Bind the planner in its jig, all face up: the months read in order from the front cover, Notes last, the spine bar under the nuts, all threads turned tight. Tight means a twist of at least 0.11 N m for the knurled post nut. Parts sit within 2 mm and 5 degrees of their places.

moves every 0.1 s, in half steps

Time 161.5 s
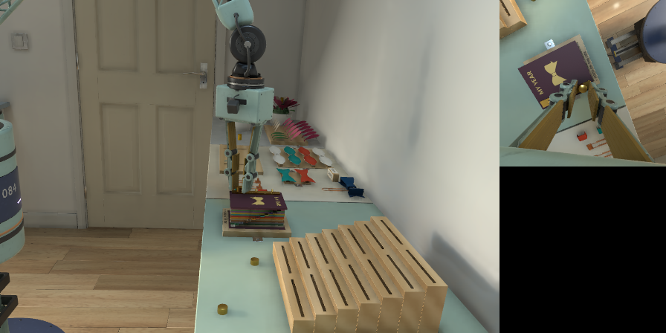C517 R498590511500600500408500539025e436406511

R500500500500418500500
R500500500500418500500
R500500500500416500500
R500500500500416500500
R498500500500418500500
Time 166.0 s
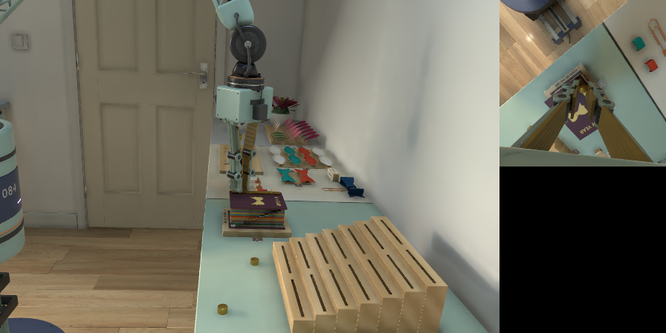C517 R498591511500600500571500570016e436406511

R500500500500584500500
R500500500500582500500
R500500500500582500500
R500500500500584500500
R500500500500584500500
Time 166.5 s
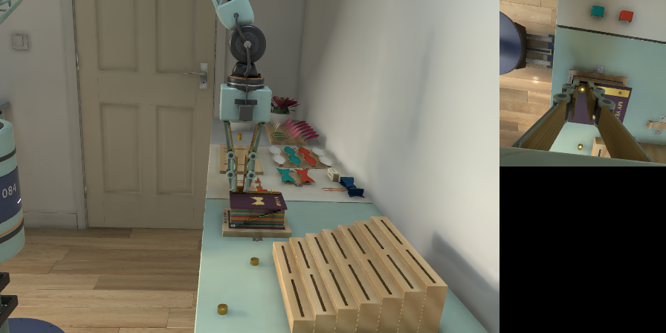C517 R498591511500600500600500501016e436406511

R500500500500582500500
R500500500500582500500
R500500500500582500500
R500500500500584500500
R500500500498584500500
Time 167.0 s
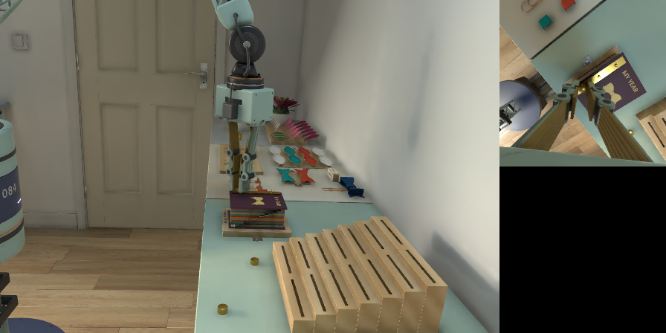C517 R498591511500600500573500431016e436406511

R500500500498582500500
R500500500500582500500
R500500500500582500500
R500500500500584500500
R500500500500584500500
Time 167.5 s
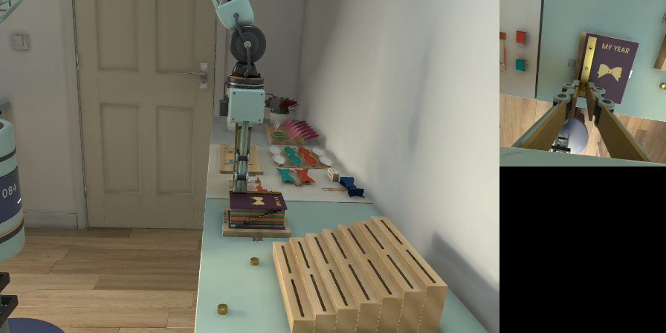C517 R498591511500600500505500400016e436406511

R500500500500582500500
R500500500500582500500
R500500500500584500500
R500500500500584500500
R500500500500582500500
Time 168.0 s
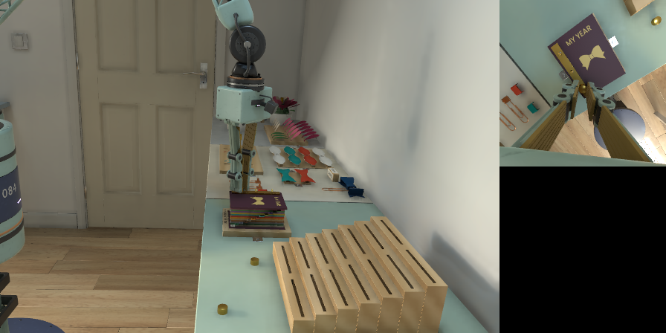C517 R498591511500600500434500425016e436406511

R500500500500582500500
R500500500500582500500
R500500500500584500500
R500500500498584500500
R500500498498582500500
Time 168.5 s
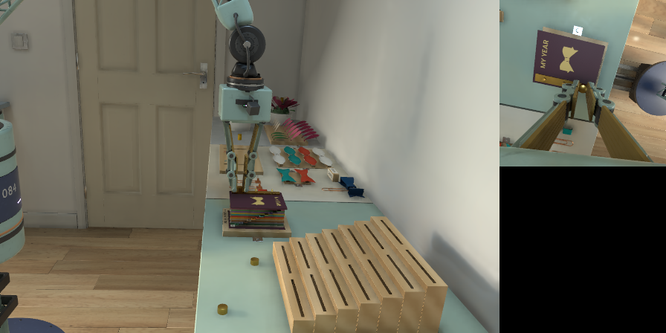C517 R498591511500600500401500483016e436406511

R500500500500582500500
R500500498500584500500
R500500500500584500500
R500500500500584500500
R500500500500582500500
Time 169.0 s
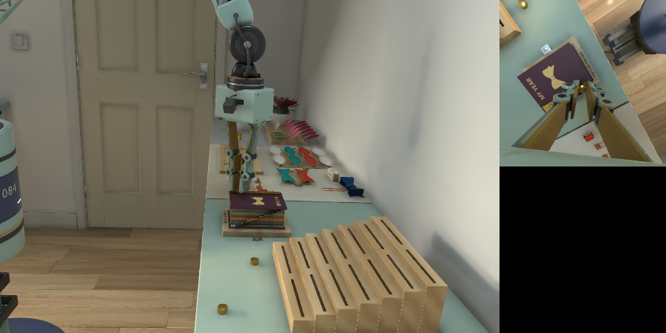C517 R498591511500600500422500563016e436406511

R500500500500582500500
R500500500500582500500
R498500500500584500500
R498500500500568500500
R500500500500536500500
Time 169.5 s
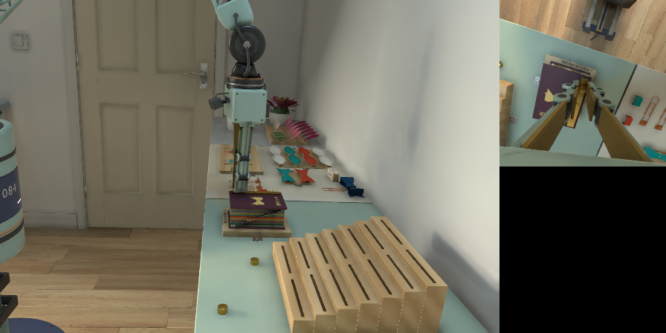C517 R497591511500600500479500598016e436406511

R500500500
hold
hold
R500500500500500500510
R500500500500500500509
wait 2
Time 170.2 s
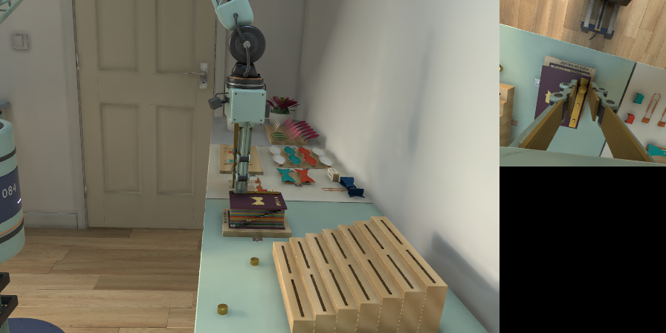C517 R497591511500600500480500598025e436406511

R500500500500484500500
R500500500500452500500
R500500500500426500500
R500500500500418500500
R500500500500416500500
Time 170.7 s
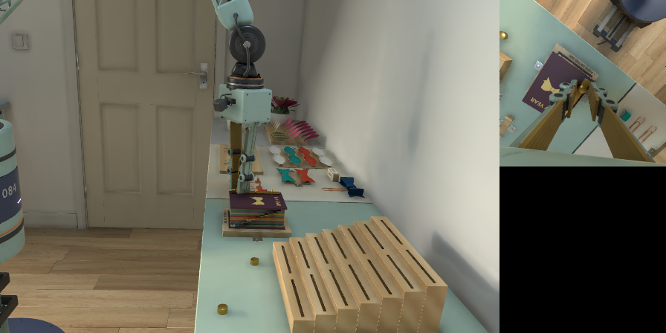C517 R497591511500600500439500579025e436406511

R500500500500416500500
R500500500500418500500
R500500500500418500500
R500500500500418500500
R500500500500416500500
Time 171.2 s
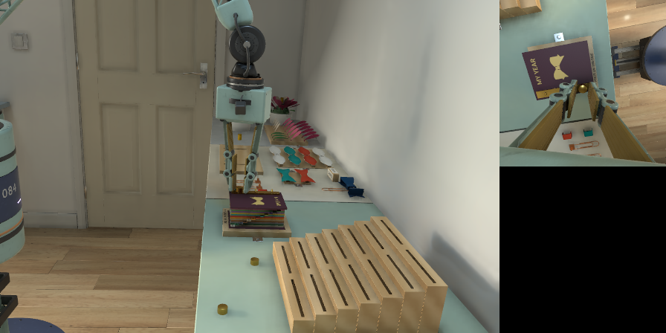C517 R497591511500600500401500515025e436406511

R500500500500416500500
R500500500500418500500
R500500500500418500500
R500500500500416500500
R500500500500416500500
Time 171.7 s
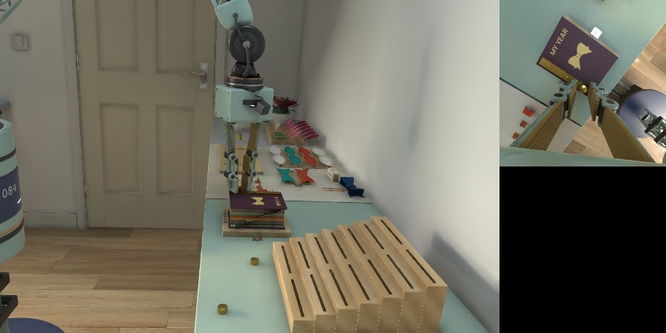C517 R497591511500600500419500442025e436405511

R500500500500418500500
R500500500500418500500
R500500500500416500500
R500500500500418500500
R500500500500418500500
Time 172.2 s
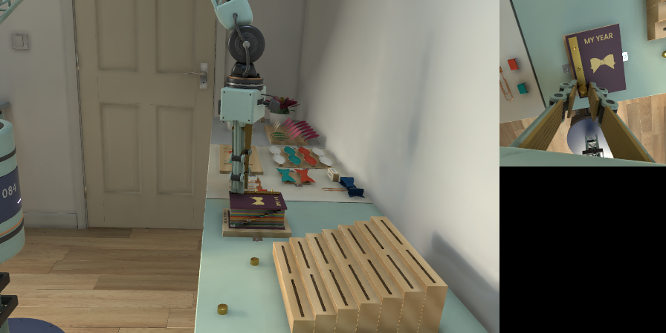C517 R497591511500600500482500402025e436405511

R500500500500418500500
R500500500500416500500
R500500500500416500500
R500500500500416500500
R500500500500418500500
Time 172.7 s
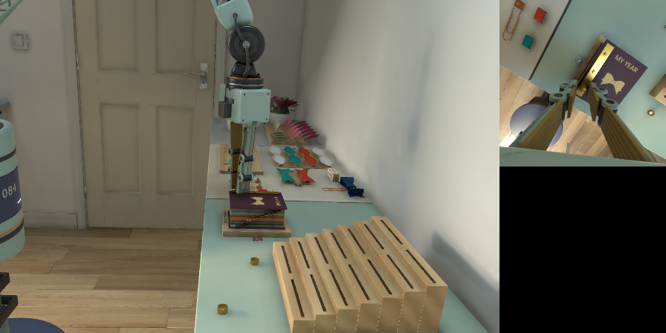C517 R497591511500600500555500417025e436405511

R500500500500418500500
R500500500500418500500
R500500500500416500500
R500500500500418500500
R500500500500418500500
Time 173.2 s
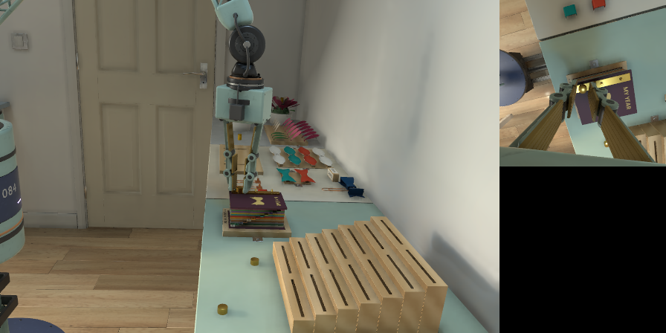C517 R498591511500600500597500478025e436406511

R500500500500416500500
R500500500500416500500
R500500500500418500500
R500500500500418500500
R500500500500418500500
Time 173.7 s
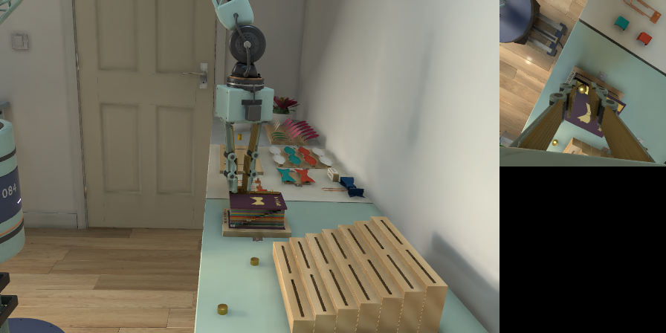C517 R498591511500600500586500551025e436406511

R500500500500418500500
R500500500500416500500
R500500500500416500500
R500500500500422500500
R500500500500452500500
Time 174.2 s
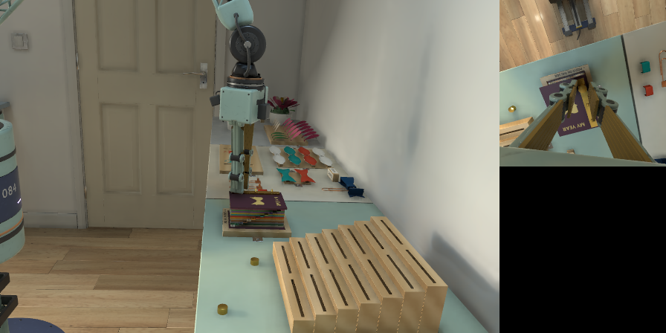C517 R498591511500600500527500596025e436406511

hold
R500500500500498500500
hold
hold
R500500500500500500475
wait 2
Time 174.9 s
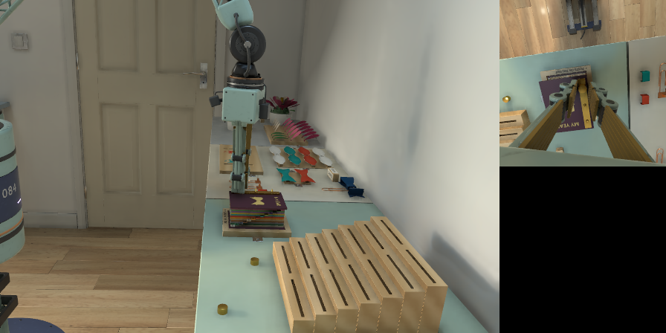C517 R498591511500600500519500598022e436406511

hold
hold
hold
R500500500500506500500
R500500500500536500500
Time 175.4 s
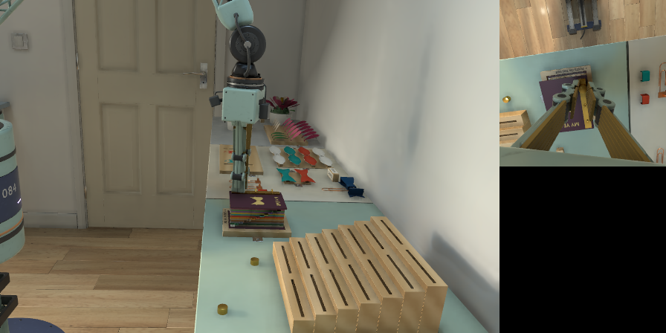C517 R498591511500600500521500598017e436406511

R500500500500566500500
R500500500500580500500
R500500500500582500500
R500500500500582500500
R500500500500584500500
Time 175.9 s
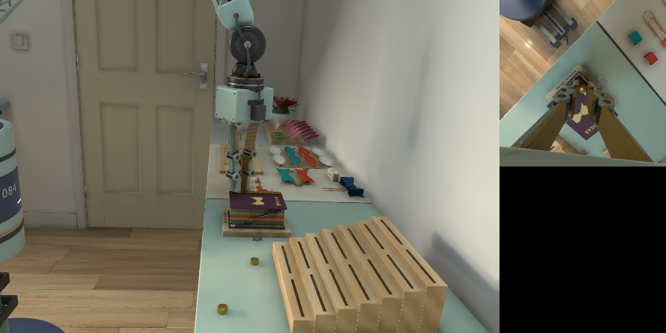C517 R498591511500600500578500562017e436406511

R500500500500584500500
R500500500500582500500
R500500500500582500500
R500500500500582500500
R500500500500584500500
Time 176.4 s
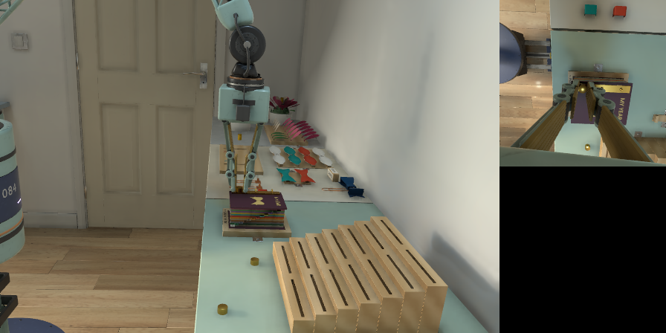C517 R497591511500600500600500491017e436406511

R500500500500584500500
R500500500500584500500
R500500500498582500500
R500500500498582500500
R500500500500582500500
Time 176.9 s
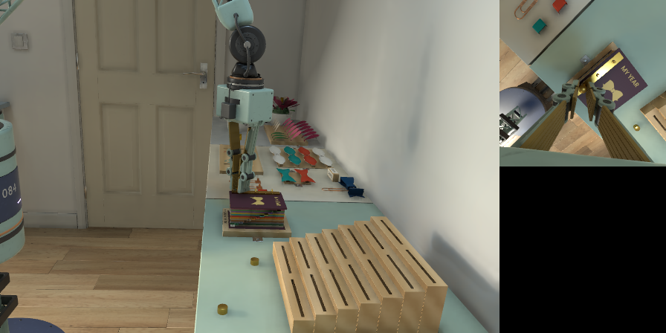C517 R497591511500600500565500424017e436406511

R500500500500582500500
R500500500500584500500
R502500500500584500500
R502500498500582500500
R500500500500582500500
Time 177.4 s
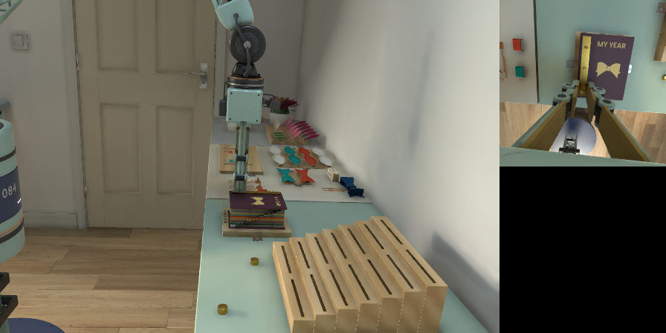C517 R498591511499600500495500400017e436406511

R500500500500584500500
R500500500500584500500
R500500498500582500500
R500500498500582500500
R500500500498582500500
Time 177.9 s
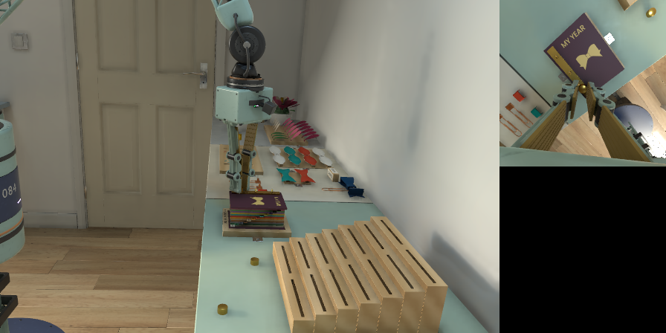C517 R497591511500600500427500432017e436406511

R500500500498584500500
R500500500500584500500
R500500500500582500500
R500500500500582500500
R500500500500584500500
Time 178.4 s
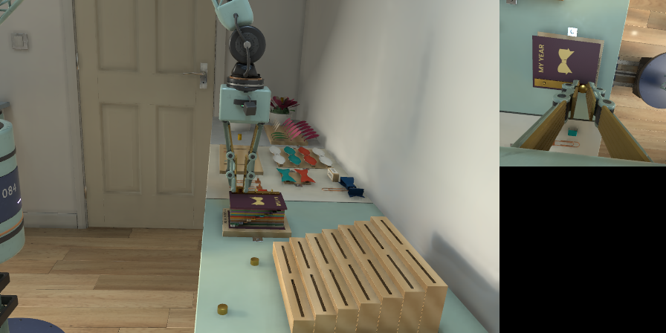C517 R497591511500600500400500501017e436406511

R500500500500584500500
R500500500500582500500
R500500500500582500500
R500500500500582500500
R500500500500584500500
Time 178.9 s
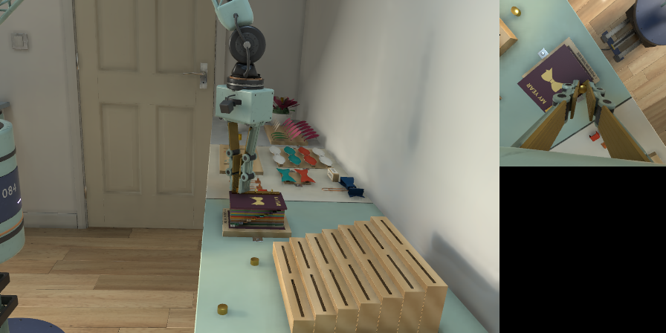C517 R497591511500600500429500570017e436406511

R500500500500584500500
R500500500500582500500
R500500500500562500500
hold
R500500500500506500500
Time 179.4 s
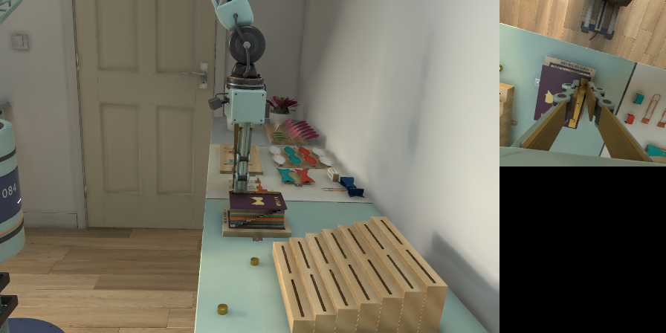C517 R497591511500600500480500598017e436406511

hold
R500500500500500500510
R500500500500500500508
hold
hold
hold
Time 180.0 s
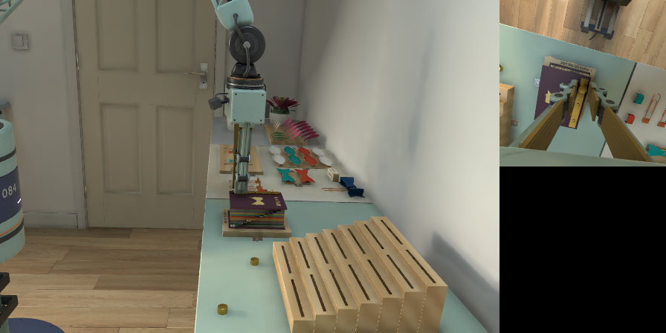C517 R497591511500600500480500598025e436406511

R500500500500478500500
R500500500500446500500
R500500500500424500500
R500500500500416500500
R500500500500416500500
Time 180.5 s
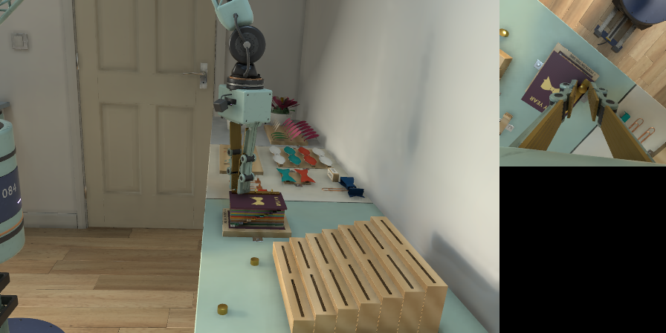C517 R497591511500600500436500577025e436406511

R500500500500418500500
R500500500500418500500
R500500500500416500500
R500500500500416500500
R500500500500418500500
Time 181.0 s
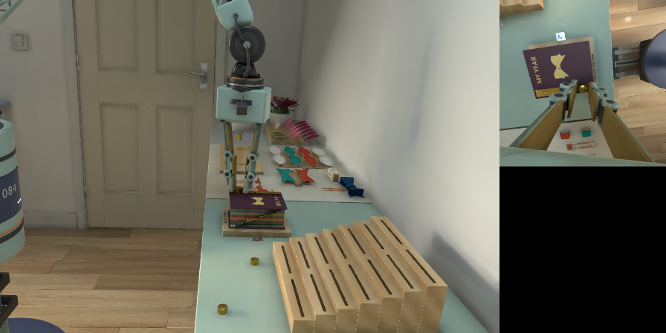C517 R497591511500600500401500511025e436406511

R500500500500418500500
R500500500500418500500
R500500500500418500500
R502500500500418500500
R502500500500416500500
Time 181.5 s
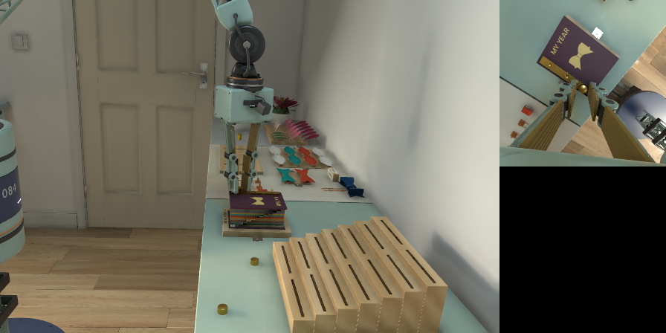C517 R498591511500600500420500440025e436406511

R500500500500416500500
R500500500500418500500
R500500500500418500500
R500500500500418500500
R500500500500418500500
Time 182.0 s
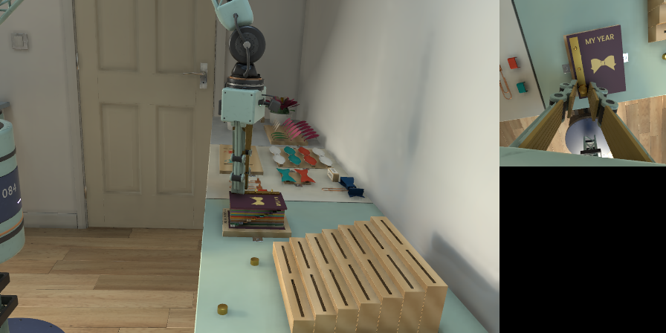C517 R498591511500600500484500401025e436406511

R500500500500416500500
R500500500500416500500
R500500500500418500500
R500500500500418500500
R500500500500418500500
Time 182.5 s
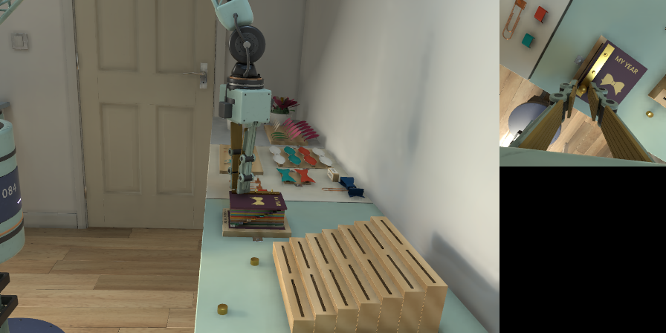C517 R498591511500600500557500418025e436406511

R500500500500418500500
R500500500500418500500
R500500500500416500500
R500500500500416500500
R500500500500418500500
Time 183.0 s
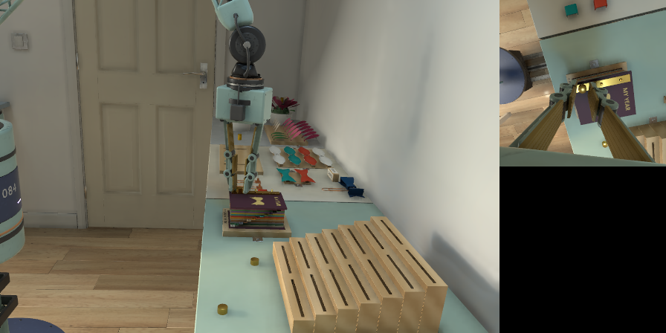C517 R498591511500600500598500480025e436406511

R500500500500418500500
R498500500500418500500
R498500500500418500500
R500500500500418500500
R500500500500416500500
